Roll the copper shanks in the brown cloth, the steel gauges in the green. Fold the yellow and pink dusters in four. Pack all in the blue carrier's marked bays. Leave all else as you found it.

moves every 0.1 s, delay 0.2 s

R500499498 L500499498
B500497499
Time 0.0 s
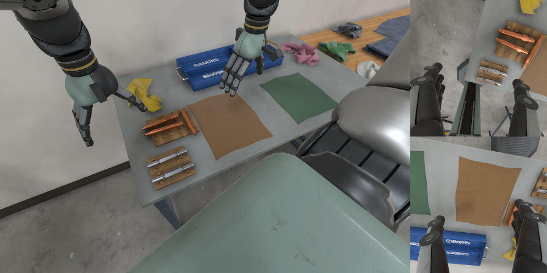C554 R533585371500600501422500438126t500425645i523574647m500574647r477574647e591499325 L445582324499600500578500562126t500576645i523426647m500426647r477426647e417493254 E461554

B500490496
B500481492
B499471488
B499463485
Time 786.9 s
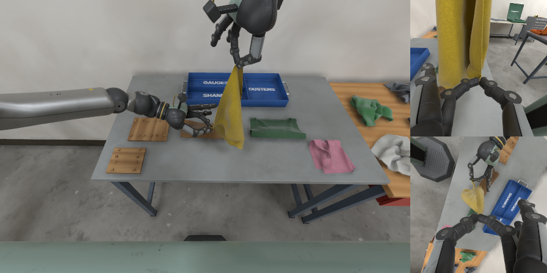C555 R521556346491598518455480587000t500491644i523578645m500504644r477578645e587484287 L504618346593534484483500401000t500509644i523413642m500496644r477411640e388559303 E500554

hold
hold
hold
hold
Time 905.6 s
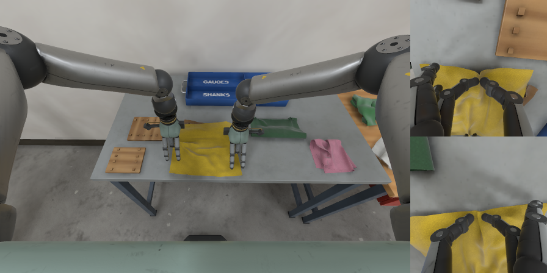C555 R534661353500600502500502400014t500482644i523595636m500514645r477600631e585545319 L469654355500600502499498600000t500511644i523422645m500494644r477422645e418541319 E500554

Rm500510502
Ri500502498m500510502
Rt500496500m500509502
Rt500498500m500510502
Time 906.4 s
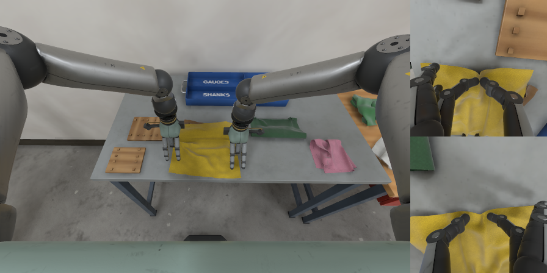C555 R534661353500600502500502400032t500474645i523600631m500524646r477602629e585545319 L469654355500600502499498600000t500511644i523422645m500494644r477422645e418541319 E500554

R501501497500500500500t500498499m500509501
Rt500496500m500510501
Rm500508501
R500501499t500496500m500509501
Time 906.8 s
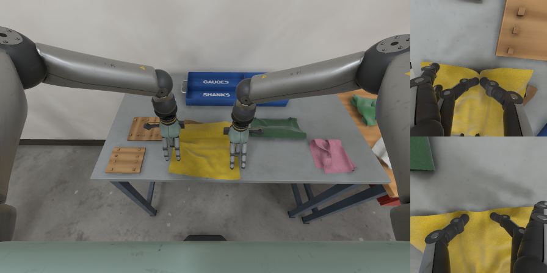C555 R534661353500600502500502400040t500472645i523600631m500530646r477602629e585544319 L469654355500600502499498600000t500511644i523422645m500494644r477422645e418541319 E500554

Rm500507501
Rm500505501
Rt500501500i500502498m500505500
Rt500506499i500501499m500493499r500499501
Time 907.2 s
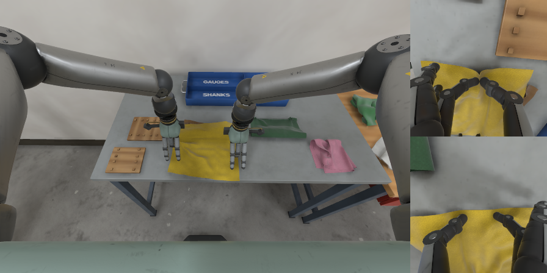C555 R534661353500600502500502400049t500469645i523600631m500536647r477602629e585544319 L469654355500600502499498600000t500511644i523422645m500494644r477422645e418541319 E500554

Rt500511498i500499501m500483497r500497503
Rt500515496i500496503m500475495r500494505
Rt500512497i500494505m500483496r500494505
Rt500508499i500493505m500492499r500494505
Rt500504501i500493505m500500502r500494505
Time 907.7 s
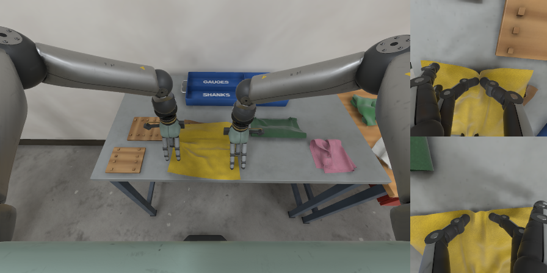C555 R534661353500600502500502400028t500477643i523598633m500522644r477600631e585545319 L469654355500600502499498600000t500511644i523422645m500494644r477422645e418541319 E500554

Rt500501502m500503503r500493505
Ri500497502m500503502r500493504
Ri500499500m500503501r500496502
Rt500500501i500502498m500502501
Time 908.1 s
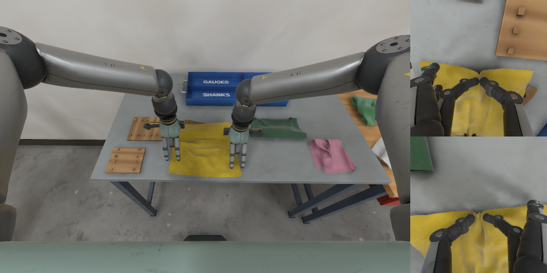C555 R534661352500600502500502400014t500484643i523590639m500516644r477593637e585545319 L469654355500600502499498600000t500511644i523422645m500494644r477422645e418541319 E500554

Rm500502501r500503498
Rt500499501i500505497m500502501r500505497
Ri500505497r500507496
Rt500500501i500505496m500500501r500506496
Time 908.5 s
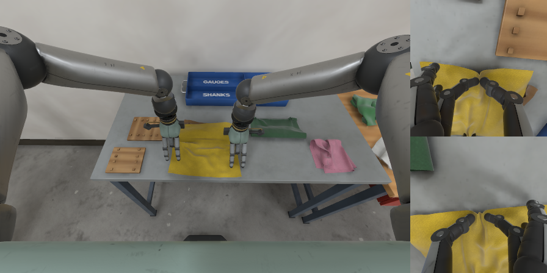C555 R534661353500600502500502400016t500484644i523590638m500518645r477589639e585545319 L469654355500600502499498600000t500511644i523422645m500494644r477422645e418541319 E500554

Rt500504499i500502498m500495499r500502498
Rt500509497i500498501m500488496r500499501
R500501498t500513495i500493504m500481493r500494504
Rt500512495m500484493
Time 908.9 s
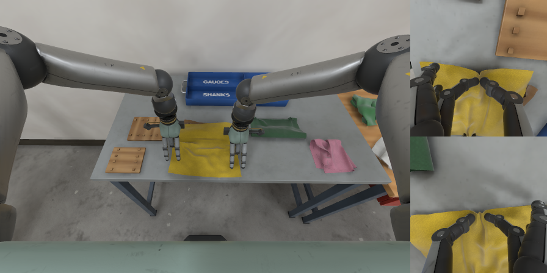C555 R534661353500600502500502400015t500485644i523595635m500517645r477595635e585545319 L469654355500600502499498600000t500511644i523422645m500494644r477422645e418541319 E500554

R500500499t500510496i500493504m500488495r500494504
R500500499499501500500i500494503m500488495r500493504
Rt500510496i500495503r500493504
Ri500496503m500487495r500494504
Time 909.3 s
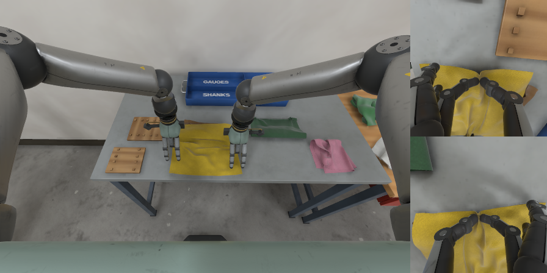C555 R534661352500600502500502400000t500491642i523589639m500509643r477590639e585545319 L469654355500600502499498600000t500511644i523422645m500494644r477422645e418541319 E500554

R500501499t500510496i500497502r500494503
Ri500495503r500496502
Rt500510496i500494503m500486494r500499500
Rr500499500
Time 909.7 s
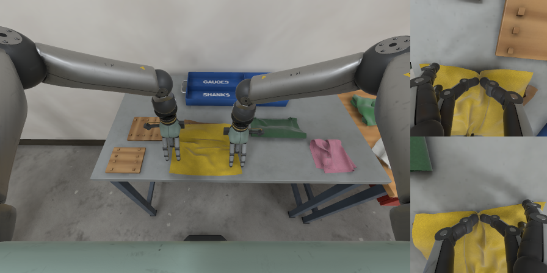C555 R534661353500600501499501400000t500491642i523584642m500509643r477583643e585545320 L469654355500600502499498600000t500511644i523422645m500494644r477422645e418541319 E500554

Rr500498501
Rr500497501
Rt500511496
hold
Rm500485494
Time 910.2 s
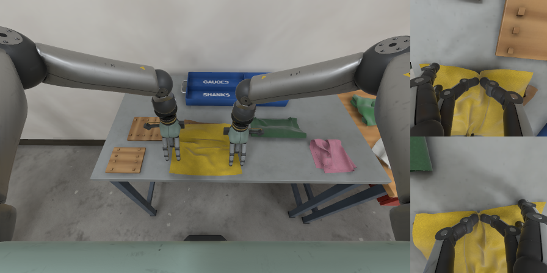C555 R534661353500600501499501400000t500492643i523578645m500510643r477578645e585545320 L469654355500600502499498600000t500511644i523422645m500494644r477422645e418541319 E500554

Rt500511495
Rm500484493
R501500498
R501497498500499499500 L500498499
R500492499 L501496498
R500487501 L501495498
R500484501501500500500 L501495498
R500484501 L500495498
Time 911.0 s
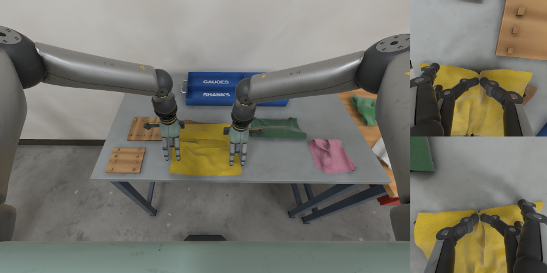C555 R534660352501600501500501400000t500492643i523578645m500510644r477577645e585544319 L469654355500600502499498600000t500511644i523422645m500494644r477422645e418540319 E500554

R500484503e499488499 L500492500
R500483504 L500490502
R500482507 L500487505
R500481508 L500484507
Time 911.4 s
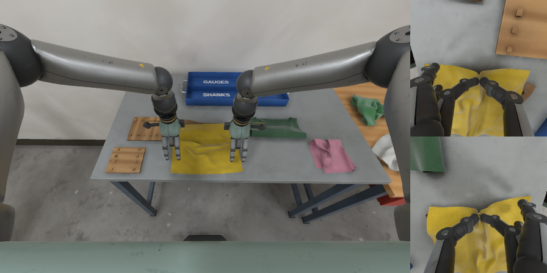C555 R534653354500600502500502400000t500492643i523578645m500510644r477577645e585539319 L469651355500600502499498600000t500511644i523422645m500494644r477422645e418539319 E500554

R500480510 L500481508
R500480509 L500480509
R500480509 L500480509
R500480508 L500480507e505488499
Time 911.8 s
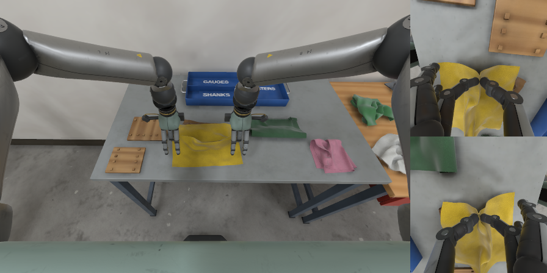C555 R534645357500600502500502400000t500492643i523578645m500510644r477577645e585534318 L469645358500600502499498600000t500511644i523422645m500494644r477422645e418535318 E500554

R500480506 L500479506
R500478506 L500479505
R500477505 L500477505
R499476505 L500476505
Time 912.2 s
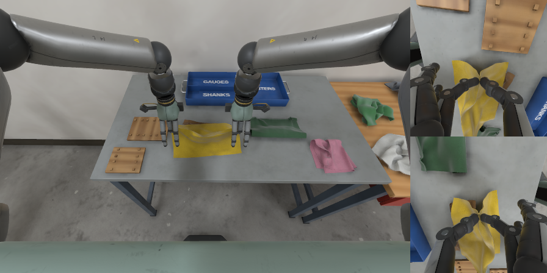C555 R534637361500600502500502400000t500492643i523578645m500510644r477577645e584530317 L469636362500600502499498600000t500511644i523422645m500494644r477422645e419530317 E500554

R500476504 L500476505
R500477504 L500477504
R500479504 L500479503
R499482503 L500482503
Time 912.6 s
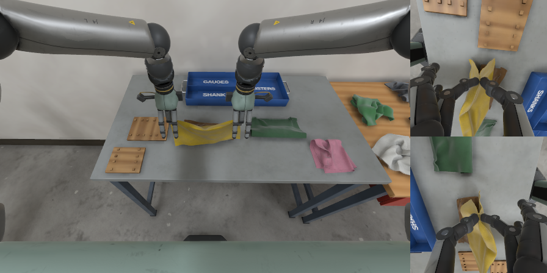C555 R534627364500600502501502400000t500492643i523578645m500510644r477577645e584525316 L469626364500600502499498600000t500511644i523422645m500494644r477422645e419525316 E500554

R500487501 L500486502
R500491501 L500491501
R500495500 L500495500
hold
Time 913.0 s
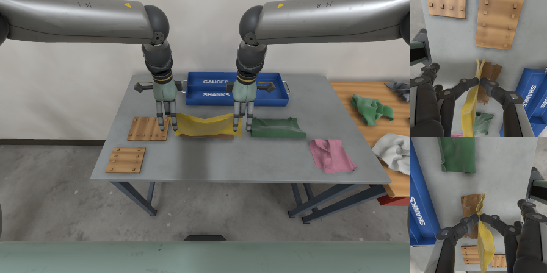C555 R534619366500600502501502400000t500492643i523578645m500510644r477577645e583521315 L469619366500600502499498600000t500511644i523422645m500494644r477422645e420521315 E500554

hold
hold
hold
hold
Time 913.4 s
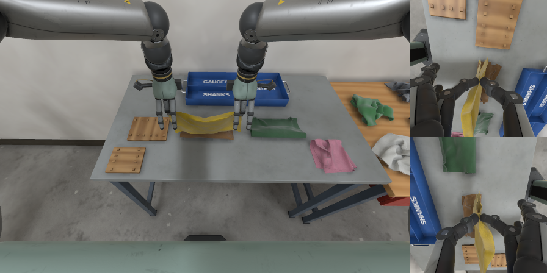C555 R534618366500600502501502400000t500492643i523578645m500510644r477577645e583520315 L469617366500600502499498600000t500511644i523422645m500494644r477422645e420521315 E500554

hold
hold
hold
hold
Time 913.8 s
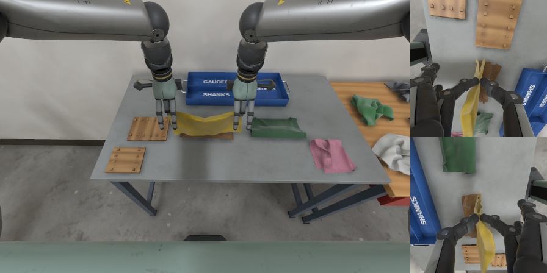C555 R534618366500600502501502400000t500492643i523578645m500510644r477577645e583521315 L469617366500600502499498600000t500511644i523422645m500494644r477422645e420521315 E500554

hold
hold
hold
hold
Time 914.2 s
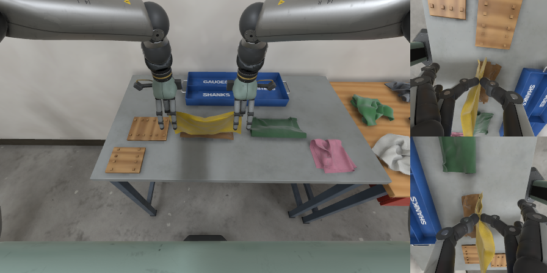C555 R534618366500600502501502400000t500492643i523578645m500510644r477577645e583521315 L469617366500600502499498600000t500511644i523422645m500494644r477422645e420521315 E500554

hold
hold
hold
hold
